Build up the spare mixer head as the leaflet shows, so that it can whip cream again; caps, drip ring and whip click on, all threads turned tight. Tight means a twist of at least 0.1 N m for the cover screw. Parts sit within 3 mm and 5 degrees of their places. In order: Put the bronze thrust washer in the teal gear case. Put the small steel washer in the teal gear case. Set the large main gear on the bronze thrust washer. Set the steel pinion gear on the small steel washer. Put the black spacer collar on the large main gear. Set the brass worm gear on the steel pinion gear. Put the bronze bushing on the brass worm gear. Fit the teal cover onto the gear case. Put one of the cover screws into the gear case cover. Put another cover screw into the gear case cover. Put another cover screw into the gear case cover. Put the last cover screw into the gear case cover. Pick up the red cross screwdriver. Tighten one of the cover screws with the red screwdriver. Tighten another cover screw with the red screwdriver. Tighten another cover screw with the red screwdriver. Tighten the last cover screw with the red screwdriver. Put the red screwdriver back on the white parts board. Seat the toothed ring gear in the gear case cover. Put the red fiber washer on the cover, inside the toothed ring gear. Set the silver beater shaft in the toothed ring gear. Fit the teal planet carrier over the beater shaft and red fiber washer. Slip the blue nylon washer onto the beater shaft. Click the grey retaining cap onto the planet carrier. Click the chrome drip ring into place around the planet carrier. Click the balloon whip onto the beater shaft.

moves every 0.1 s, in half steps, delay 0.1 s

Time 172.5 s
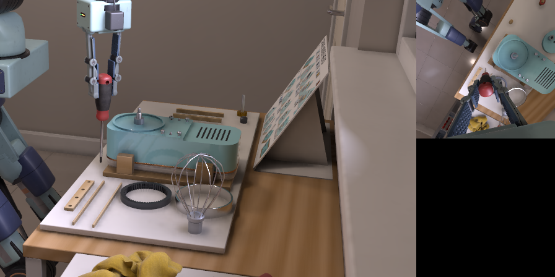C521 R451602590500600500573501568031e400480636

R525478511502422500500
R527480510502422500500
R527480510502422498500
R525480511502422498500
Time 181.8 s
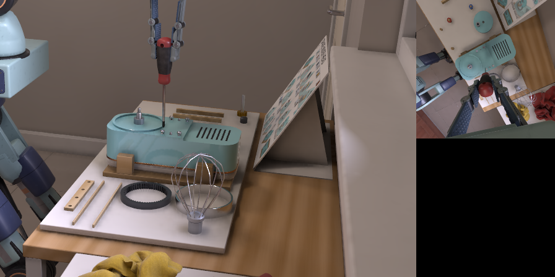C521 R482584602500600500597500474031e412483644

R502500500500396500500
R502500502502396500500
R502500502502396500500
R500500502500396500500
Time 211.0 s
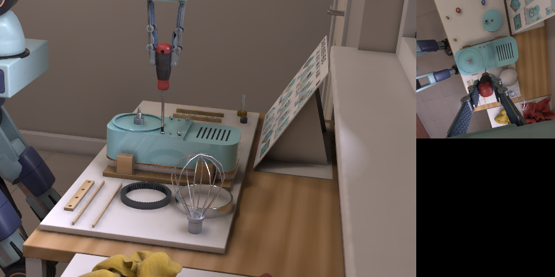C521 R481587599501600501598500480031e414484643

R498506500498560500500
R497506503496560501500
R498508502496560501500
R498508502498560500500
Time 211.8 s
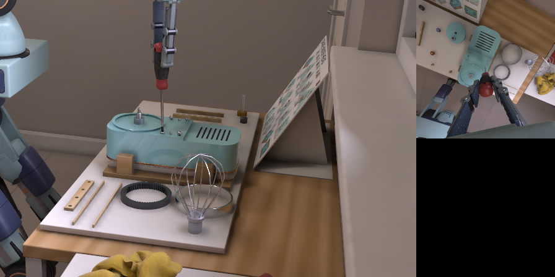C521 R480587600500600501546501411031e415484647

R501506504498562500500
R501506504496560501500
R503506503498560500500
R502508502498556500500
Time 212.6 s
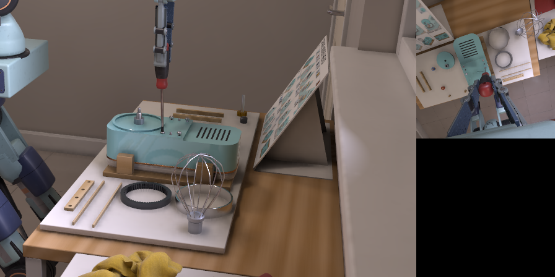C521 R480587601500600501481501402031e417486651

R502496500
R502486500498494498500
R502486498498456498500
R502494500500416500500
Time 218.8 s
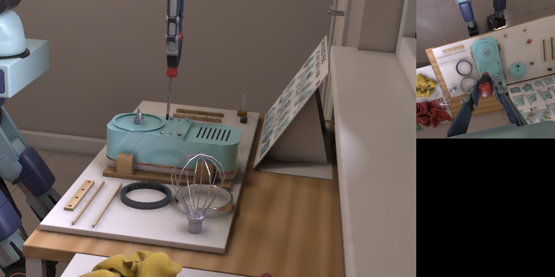C521 R486582608500600500506500600031e411483640

R506502517500426498500
R506500519500426498500
R508502519500424500500
R510502516500424500500
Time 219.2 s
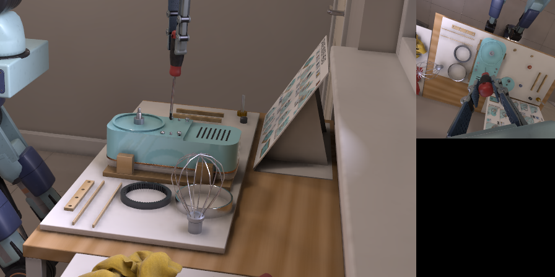C521 R487582612501600500451500587031e410483639

R508502517502424500500
R506500517502424500500
R508502519500424500500
R508502519500424498500
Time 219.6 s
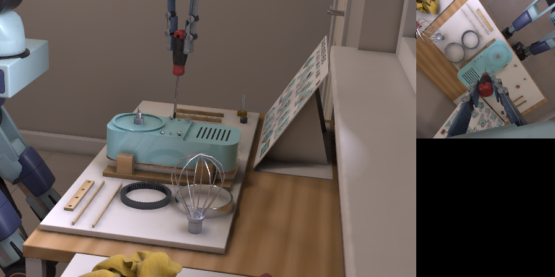C521 R489582615500600500411500545031e411483638

R509500521500426498500
R509500521500424500500
R510502518500424500500
R507502515502426500500e505502503
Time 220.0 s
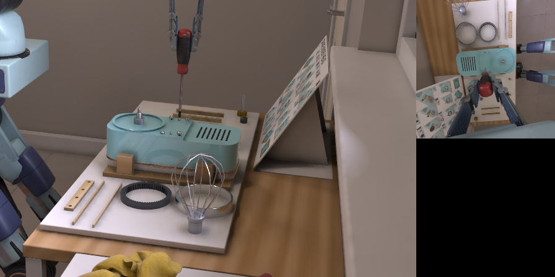C521 R491583620500600500401500489031e411483638

R505500515502426498500
R506500517502426498500
R507502515500428500500
R507502513500432500500
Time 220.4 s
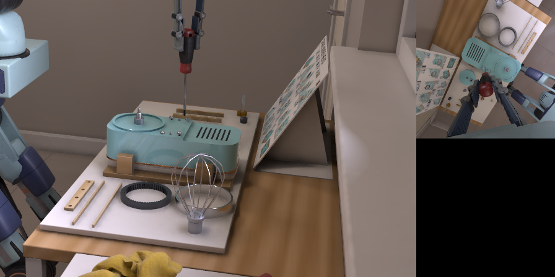C521 R493583623501600500422501437031e412483638

R505502511500448500500
R502500508500464500500
R501500504500482500500
hold
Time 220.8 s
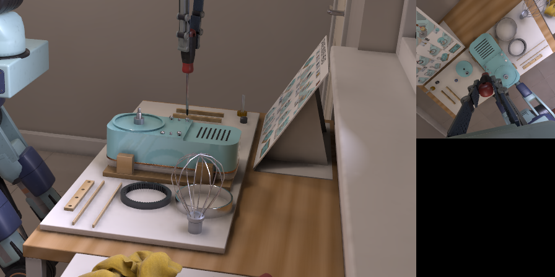C521 R494583625500600500449500414031e413484637

hold
R500500500
R502506498
R501514496
R502518498
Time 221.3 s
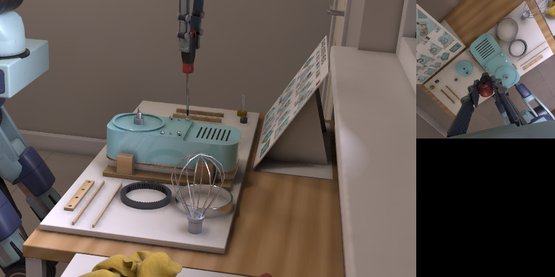C521 R494584625500600500449500414031e413484637

R500516500500504500500
R500514502500524500500
R502512502502546500500
R505510503502556500500
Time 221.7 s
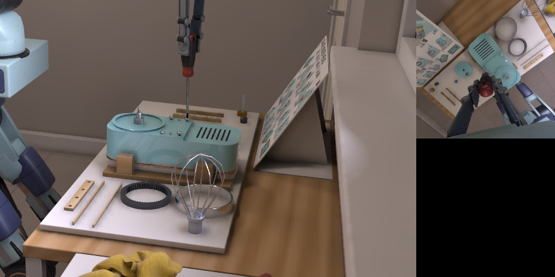C521 R494586625500600499443500418031e414484637

R505508503500558500500
R505508503500558500500
R504508501502560500500
R506508501502558500500
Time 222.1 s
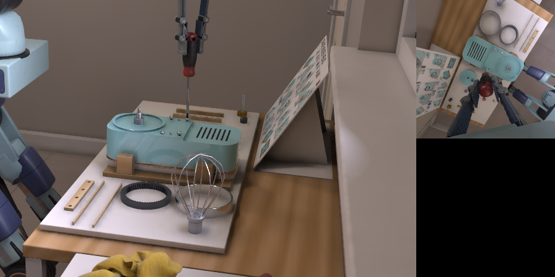C521 R494586625500600500414500449031e415485638

R506508501500558500500
R506506501500558500500
R504508499500558498500
R503508497500560498500
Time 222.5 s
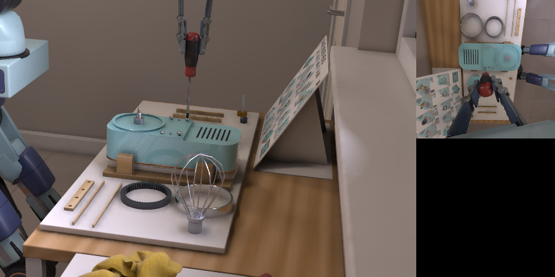C521 R495586625499600500400499491031e416485639

R505508497500560498500
R505508497500558500500
R505508497500558500500
R503508497498560498500
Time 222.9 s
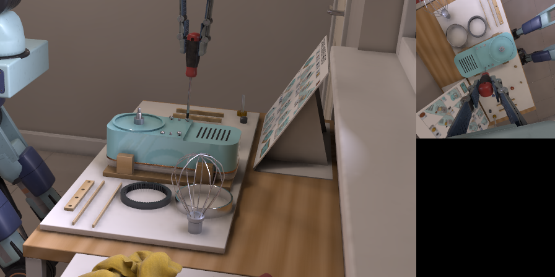C521 R496586625500600501406499534031e417485640

R503508497498560498500
R503506495500558498500
R503506493500558500500
R503508495498558500500
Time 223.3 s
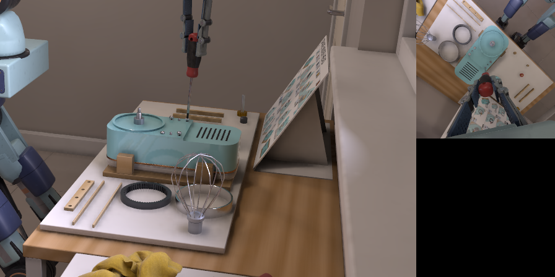C521 R497586624500600501430500571031e418486642

R502508498498558498500
R501506496498560498500
R501508494498560500500
R501508494498560500500
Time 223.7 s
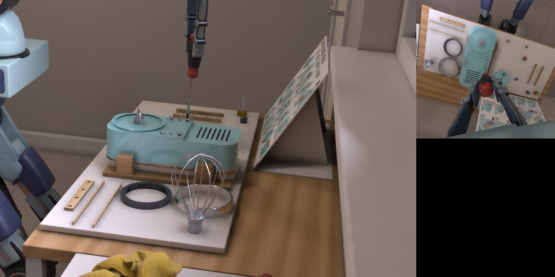C521 R497586624500600501466500594031e418486643

R499508494498558500500
R499508496498558498500
R499508496498560500500
R499508496498560500500
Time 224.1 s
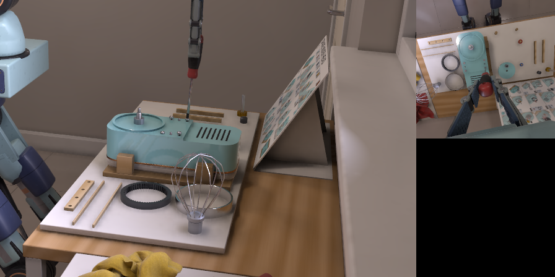C521 R497586623500600501509499600031e418486644

R499508496498560500500
R497508497498560500500
R497506497498558500500
R497506497498558500500
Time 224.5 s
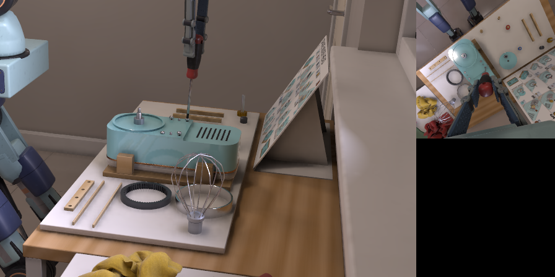C521 R496586622500600501551499586031e419486646

R497508497498560500500
R497508497498560500500
R496508499498558500500
R496508499498558500500
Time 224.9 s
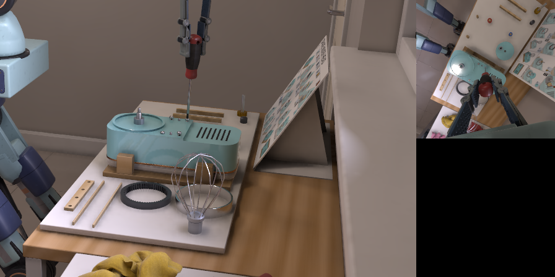C521 R496586622500600501583499556031e419486648

R496508499498558500500
R498508498498558500500
R498508498498560500500
R496508501498560500500
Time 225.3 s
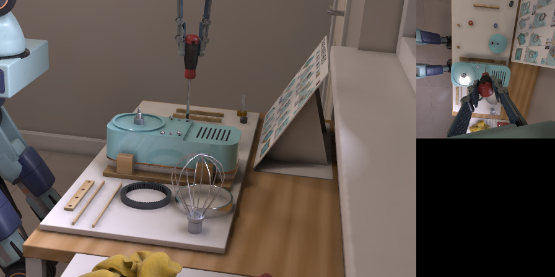C521 R495586622500600501599500516031e419486649

R496508501498560500500
R498508500498558500500
R498508500498558500500
R498508502498560500500
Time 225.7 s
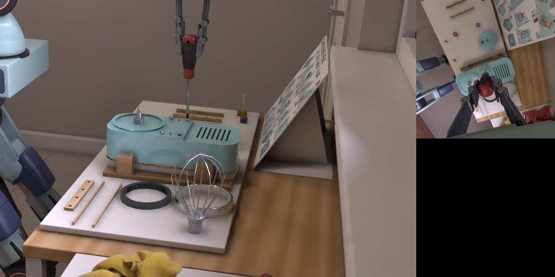C521 R494586622500600501596500472031e419486651

R498508502498560498500
R498508502500558498500
R498508502500558498500
R500506502498560500500
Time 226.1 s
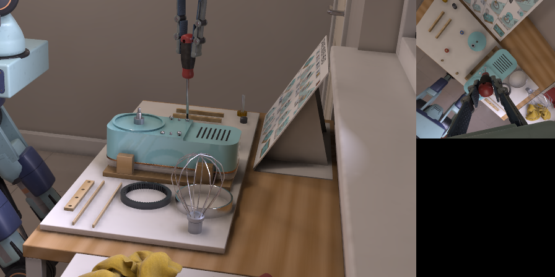C521 R493586622500600501575500434031e418486654

R501508504498560500500
R500508502500558498500
R500508502500558498500
R503508503498560498500
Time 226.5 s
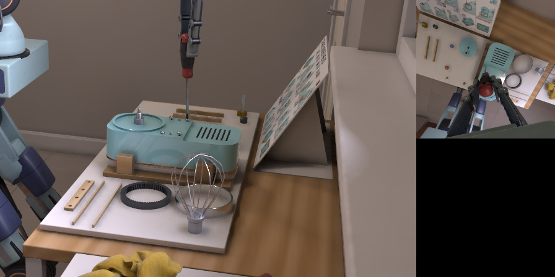C521 R493586623500600501540501408031e419487656

R503506503498554500500
R502506502498534498500
hold
R502506500500504498500
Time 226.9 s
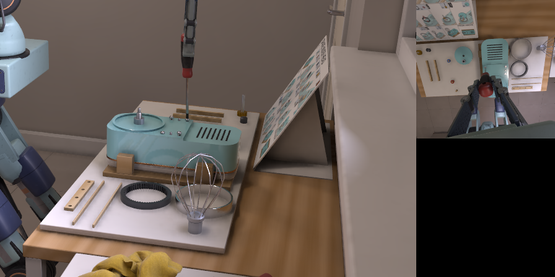C521 R493586624500600500504501400031e420488659

hold
hold
R502496500
R502486500500492498500
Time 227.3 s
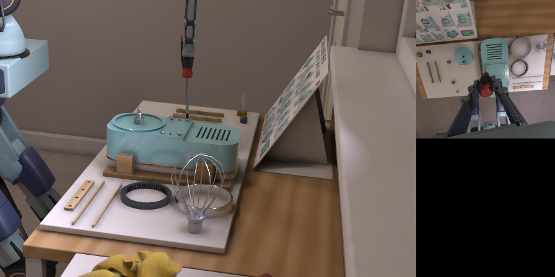C521 R493586624500600501503501400031e420488659

R502486500500456498500
R500494500500418500500
R502498500500400500500
R502500502500396500500
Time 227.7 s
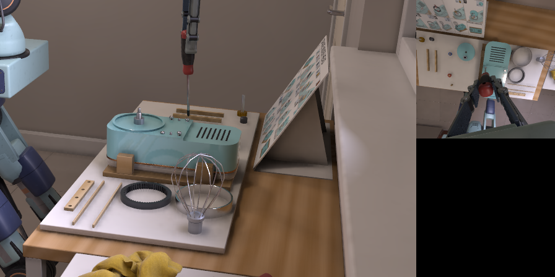C521 R493584624500600500535500406031e418486657

R502500502500396500500
R502500502500396500500
R502500502502396500500
R500500502502396502500
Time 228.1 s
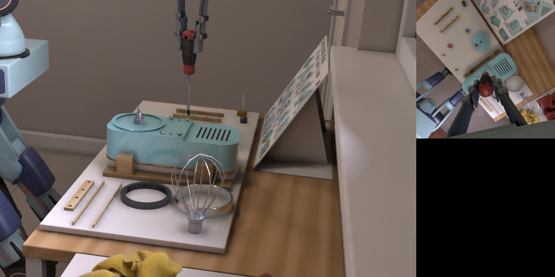C521 R494584624501600500591499459031e417485652

R500500502500396500500
R502500502500396500500
R502498502500396500500
R502500502502396500500
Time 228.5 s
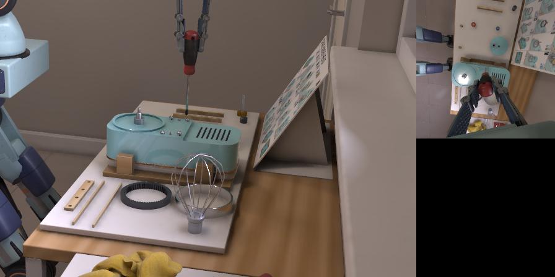C521 R494584624500600500594500535031e416485649

R502500502502396500500
R500500500500396500500
R500500502500396500500
R502500502500396500500e501500496
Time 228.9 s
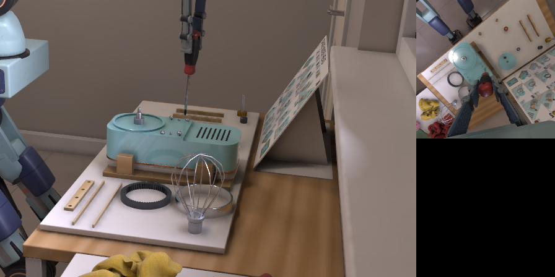C521 R495584625500600500541500591031e416485645

R502500502500396500500
R502500502502396500500
R500500500502396500500
R500500500500396500500
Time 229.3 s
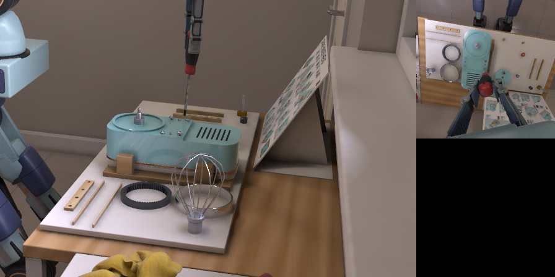C521 R495584625500600500464500593031e416485644

R502500502500396498500
R503500503502398498500
R500500502502398500500
R500500502500402500500
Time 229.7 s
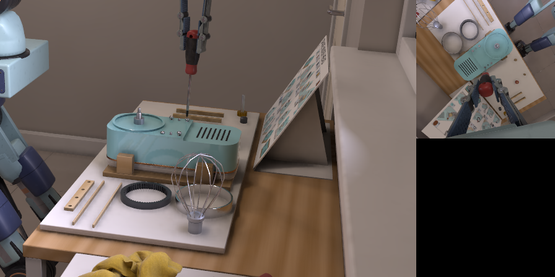C521 R496584625501600500408500540031e415485641

R502500500500440500500
hold
R500498500500498500500
hold
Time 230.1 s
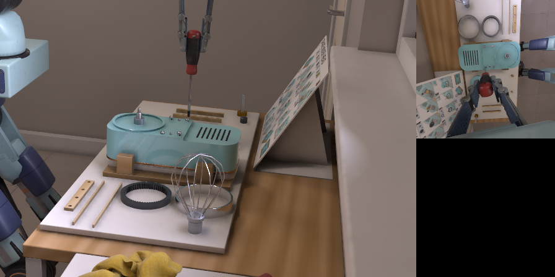C521 R496584625500600500400500494031e416485639

hold
hold
R498504500
R496508499
R496512499
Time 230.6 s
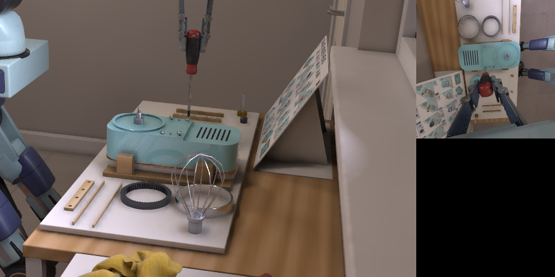C521 R496584625500600500400500494031e415485639

R498516500
R500516500500512500500
R504516499500534500500
R506514499500550500500
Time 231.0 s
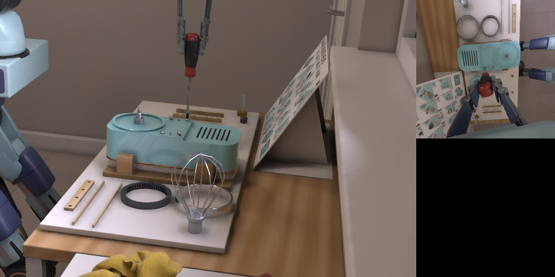C521 R495586625500600500400500498031e416485639

R506512499500556500500
R503510497500558500500
R503508497500558500500
R503508497500558500500
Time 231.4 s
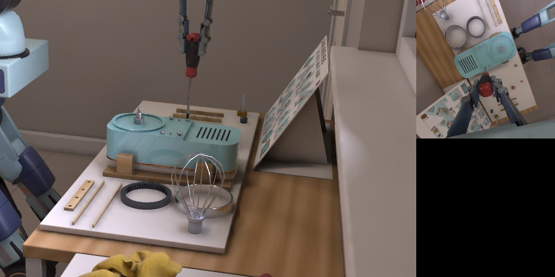C521 R496586625500600500407500537031e417485640

R503508497498558500500
R503508495498558500500
R501508496500558500500
R501508496500558500500
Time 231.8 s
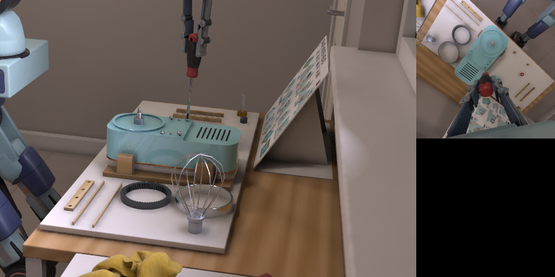C521 R497586624500600500431500572031e418486641

R501508496498558500500
R501508496498556500500
R501508496498558500500
R499508496498558500500
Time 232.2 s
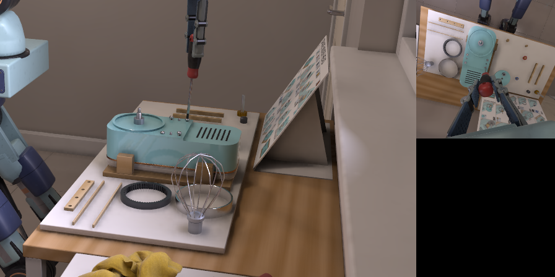C521 R497586623500600501468499595031e418486643

R499508496498558500500
R499506494498558500500
R499508496498556500500
R499508496498558500500
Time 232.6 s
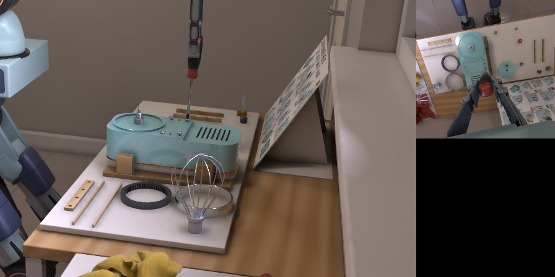C521 R497586623501600501510499599031e418486644

R497508497498558500500
R497508497498558500500
R497508497498558500500
R497508497498556502500
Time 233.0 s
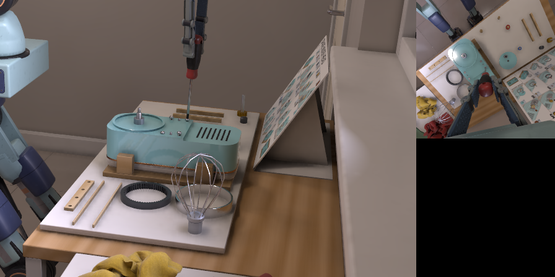C521 R496586622501600501551499586031e418486645

R497508497498558502500
R497508497498558500500
R496508499498556500500
R496508499498558500500
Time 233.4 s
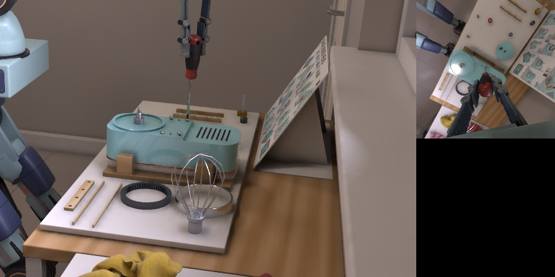C521 R496586622501600501582499557031e418486647

R498508498498558500500
R498508498498558502500
R498508500498558502500
R496508501498558500500
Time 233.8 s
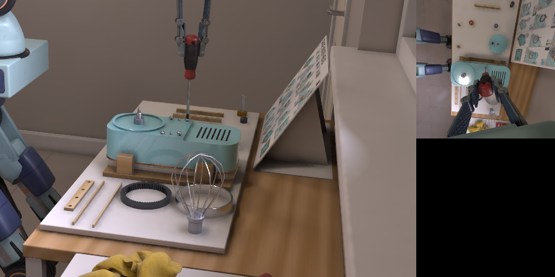C521 R495586621501600501599499517031e418486649

R496508501498556500500
R496508501498556500500
R498508500498558500500
R498508500498558500500
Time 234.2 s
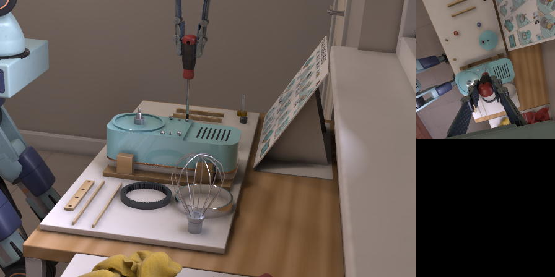C521 R494586622501600501597500475031e418486651

R498508502498558500500
R498508502498558500500
R498508502498556500500
R498508502498556500500
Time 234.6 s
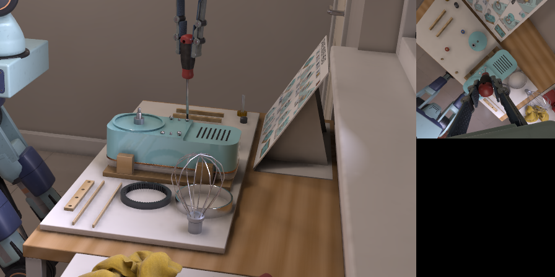C521 R493586622501600501577500436031e418486653

R498508502498558500500
R500508502498560500500
R501508504498558500500
R501508504498556500500
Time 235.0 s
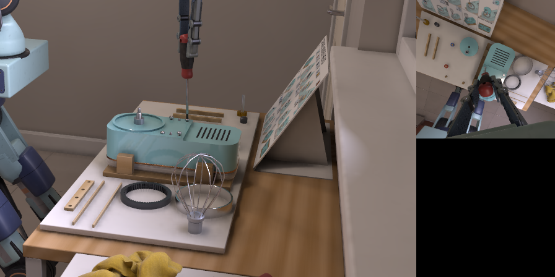C521 R493586623500600501543501410031e418486655

R500506502498558500500
R502506502498546500500
R502506500498522500500
hold
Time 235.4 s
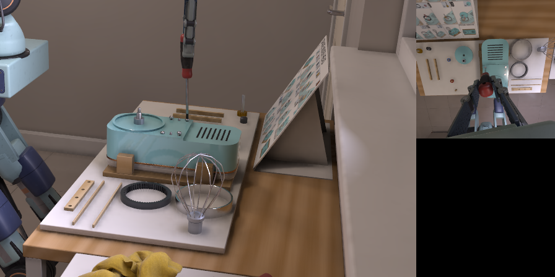C521 R493586624500600501506501400031e419487658

hold
R500496500
R500486500498494498500
R502486500498456498500
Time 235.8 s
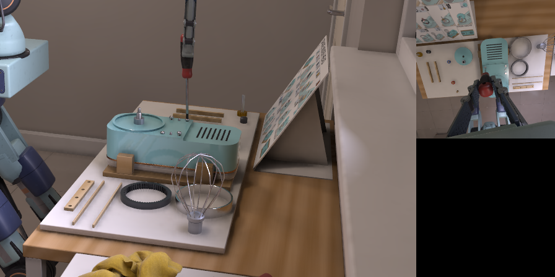C521 R493586624500600501503501400031e419487658

R502494502500416500500
R502500502500398502500
R502500502502398502500
R502498502502396500500
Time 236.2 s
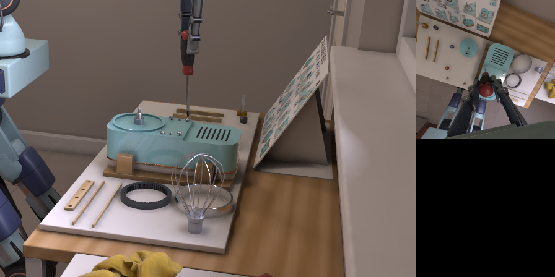C521 R493584624500600500553500415031e417486655

R502500500502398500500
R500500500500398500500
R500500502500396500500
R500500502500396500500
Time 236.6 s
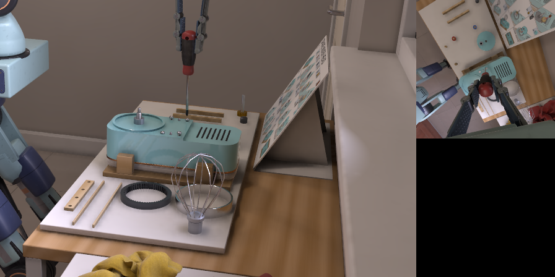C521 R494584624500600500597500477031e417485651

R502500502502396500500
R502500502502396500500
R502500502502396500500
R500500502500398500500
